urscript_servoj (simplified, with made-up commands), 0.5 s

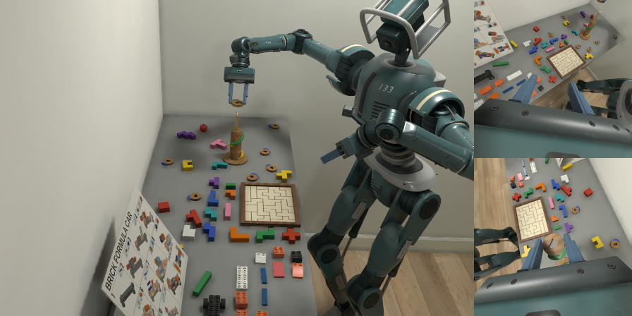R joints 107 90 -100 105 -60 70 -48, 427 -367 304, 30 54 -79, 87 -50 -1, 41. L joints 83 77 -60 114 -59 73 -31, 418 235 395, 24 -66 -71, -94 -34 0, 62. Torso joints 434. Base. Camera 1231 1304 1135, -38 -78 -50, -91 42 3
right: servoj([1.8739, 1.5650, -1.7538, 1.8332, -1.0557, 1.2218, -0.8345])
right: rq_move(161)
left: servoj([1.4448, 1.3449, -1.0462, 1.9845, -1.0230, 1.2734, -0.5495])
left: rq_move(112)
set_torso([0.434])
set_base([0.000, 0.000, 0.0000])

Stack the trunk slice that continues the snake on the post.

right: servoj([1.7645, 1.4918, -1.7736, 1.3889, -0.8918, 1.5413, -1.5389])
right: rq_move(184)
